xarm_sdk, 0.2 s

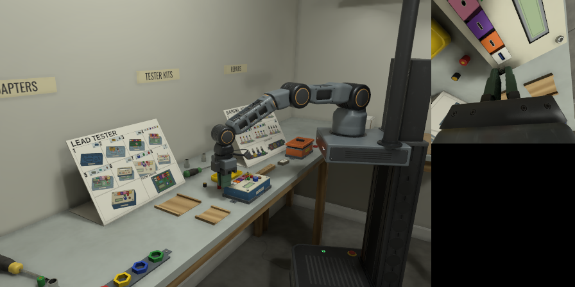R 573 353 60, -3 -1 -100, -66 75 1, 12. Base. Camera 429 1469 540, 15 -95 -28, -99 -16 -1
arm.set_servo_cartesian([573.3, 352.9, 60.2, 179.1, -1.5, -138.7])
arm.set_gripper_position(110)
base.move(0.0, 0.0, 0.0)

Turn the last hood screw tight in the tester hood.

arm.set_servo_cartesian([567.8, 356.9, 60.1, 178.7, -1.0, -109.7])
arm.set_gripper_position(1)
base.move(0.2, 0.0, 0.0)
